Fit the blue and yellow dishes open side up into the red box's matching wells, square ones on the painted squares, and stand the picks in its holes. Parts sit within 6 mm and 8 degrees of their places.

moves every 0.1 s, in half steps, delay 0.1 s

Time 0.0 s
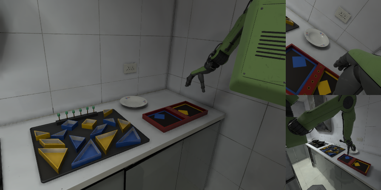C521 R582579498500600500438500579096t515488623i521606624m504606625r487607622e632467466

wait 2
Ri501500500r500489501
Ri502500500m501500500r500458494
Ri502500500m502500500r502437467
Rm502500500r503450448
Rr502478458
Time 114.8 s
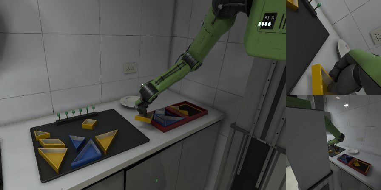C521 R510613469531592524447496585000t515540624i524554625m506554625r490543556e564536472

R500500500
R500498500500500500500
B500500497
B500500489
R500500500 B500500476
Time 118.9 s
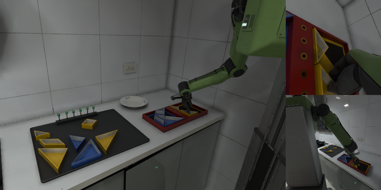C521 R585628515540591490511506599000t515541624i524554625m506554625r490543556e623541477

R496506497
R500504500
hold
hold
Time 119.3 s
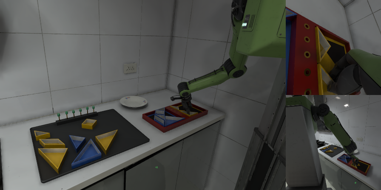C521 R584629514540591489511507599000t515541624i524554625m506554625r490543556e623542477

R500500500t501507498i499496499m500496498
Rt499500500i500499500m500499500
Rt500499500i500502500m500502500
Rt500498500i500503500m500503500
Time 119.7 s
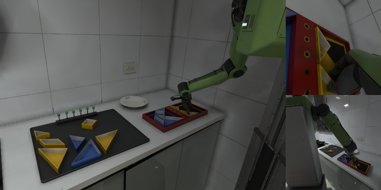C521 R584629514540591489511507599000t515539625i524554625m506554625r490543556e623542477

Rt500497500i500504500m500504500
Rt500494499i500506500m500505500r500499502
Rm500504500r500499505
Rt500497500i500505500r500499506
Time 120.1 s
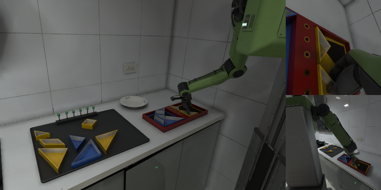C521 R584629514540591489511507599008t515536625i524558625m506558625r490543556e623542477

Rt500499500i500504500r500499505
Rr500499505
Ri500502501r500499504
hold
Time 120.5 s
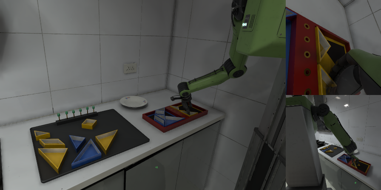C521 R584629514540591489511507599014t515533624i524563625m506561625r490541563e623542477

R500494500
R502486499502500499500r500500501
R501472497504500500500i500498500
R500458496506500499500i500497500
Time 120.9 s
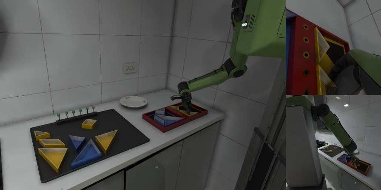C521 R584627514540591490511506599014t515533624i524564626m506561625r490540566e624541478

R489452505509502500500
R472460521511504504500
R449474541513510512500
R430486562514516520500
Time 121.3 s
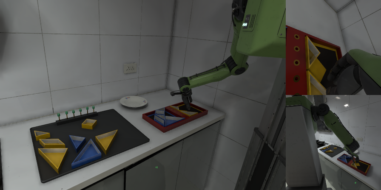C521 R582619516539592495512500599013t515533624i524561626m506561625r490540566e625539480

R417492575516524523500
R412494583516530528500
R415496581515534530500
R424498572513536529500
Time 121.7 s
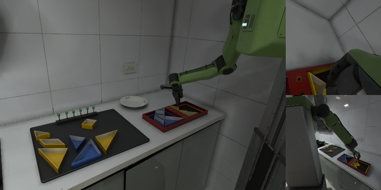C521 R565617530523597500529493596013t515533624i524561626m506561625r490540566e611540484

R438498558510532524500
R451496545506526521500
R469496527505516515500
R488498511
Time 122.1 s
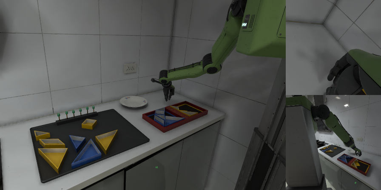C521 R550617543506600503551494586013t515533624i524561626m506561625r490540566e594540485

hold
hold
hold
B500500502
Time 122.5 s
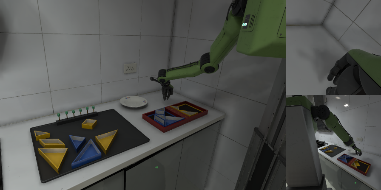C521 R549617545503600504554495584013t515533624i524561626m506561625r490540566e592540485

B500500509
B501500520
R497498499 B502500531
B502500541
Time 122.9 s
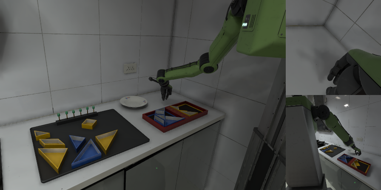C521 R545617543502600504551495586013t515533624i524561626m506561625r490540566e590540485

R496500497 B502500551
B503500559
R499500498500500500500 B504500566
B504500572
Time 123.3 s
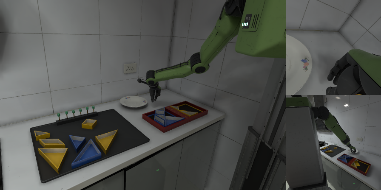C521 R522617532502600504539495592013t515533624i524561626m506561625r490540566e575540481

B503500577
R499498498 B504500580
B504500583
B504500585
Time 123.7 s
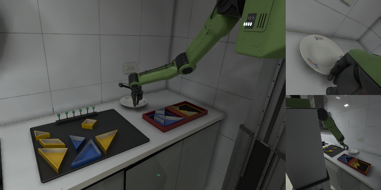C521 R488617506501600504515495599013t515533624i524561626m506561625r490540566e549540467

R499500498 B504500584
B504500582
B504500578
B504500574
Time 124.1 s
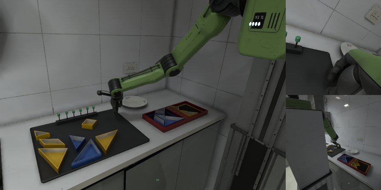C521 R464617477500600505494495600013t515533624i524561626m506561625r490540566e534540455

B504500568
B503500561
R501500502 B502500552
B502500543
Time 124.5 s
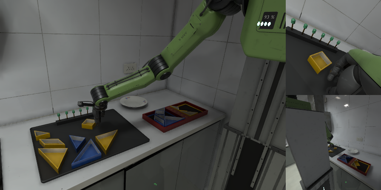C521 R448617446499600504474495596013t515533624i524561626m506561625r490540566e521540438

B502500533
R501500502 B502500523
B501500512
R501500502 B503500502
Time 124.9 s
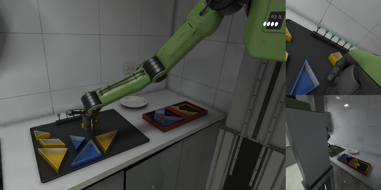C521 R442617428498600505464495593013t515533624i524561626m506561625r490540566e515540428

B511500494
B523500486
B535499480
B546499474
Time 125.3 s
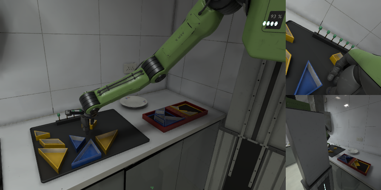C521 R439616429498600504466495594013t515533624i524561626m506561625r490540566e511540426

R496504497 B555499471
B561498467
B565498462
B567498461
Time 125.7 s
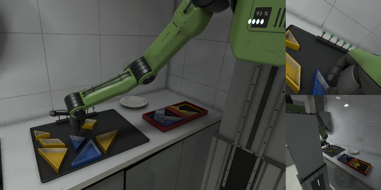C521 R427617427499600505475495597013t515533624i524561626m506561625r490540566e498540417

B567498463
B565498463
B559498466
B552498470
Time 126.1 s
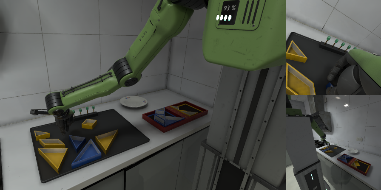C521 R412617427499600505485495599013t515533624i524561626m506561625r490540566e482540410

B543499476
B532499483
R502496499 B519500489
hold
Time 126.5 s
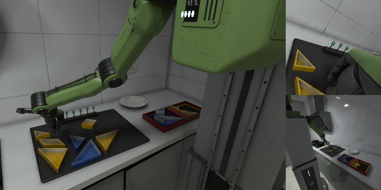C521 R403617428500600505492495600013t515533624i524561626m506561625r490540566e474540406

hold
hold
R503500501
hold
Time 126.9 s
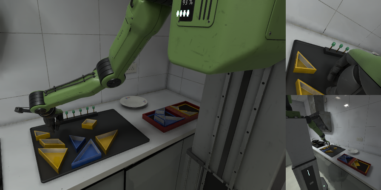C521 R404617428500600505492495600013t515533624i524561626m506561625r490540566e474540406

hold
hold
hold
R496516496496500500500
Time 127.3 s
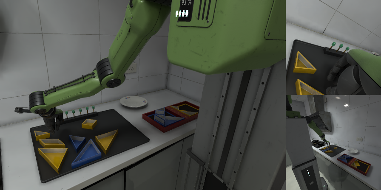C521 R404617428500600505492495600013t515533624i524561626m506561625r490540566e474540407

R488534490491498500500
R488540490491498500500
R494534496493500499500
R500532500493500499500
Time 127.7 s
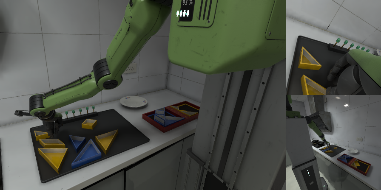C521 R402623427500600500492500600013t515533624i524561626m506561625r490540566e471540403

R503530501
R501524502496500500500
R500518500
R500510500498500501500
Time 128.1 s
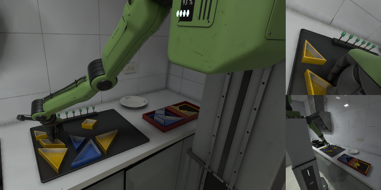C521 R402629427500600496492504600013t515533624i524561626m506561625r490540566e466540398

hold
hold
hold
Rt500503500i500494500m500495500
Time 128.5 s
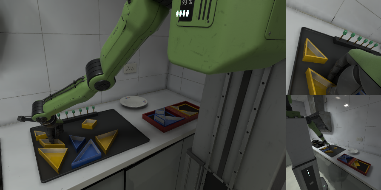C521 R402630427500600495492505600013t515533624i524561626m506561625r490540566e466540397

Rt500504500
Rt500504500i500493499m500494499
Rt500504500i500493499m500494499
Rt500504500m500495500
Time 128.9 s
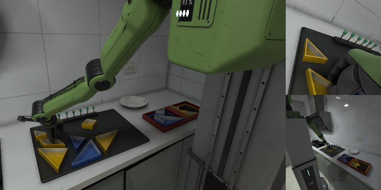C521 R402630427500600495492505600004t515536624i524555626m506556625r490540566e466540397

Rt500501500i500499500m500501500
Rt501506498i499498499m500499499r500500499
Rt501512496i498496498m500497498r500500497
Rt501514495i498494497m499494497
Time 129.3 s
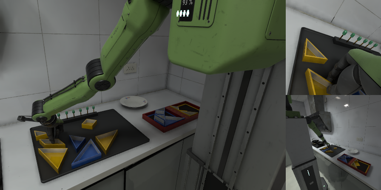C521 R402630427500600495492505600001t515537625i524552626m506554625r490540566e466540397

Rr500500497
Rt502514495i498493497m499493497r500500497
Rt502513495r500500497
Rr500500497
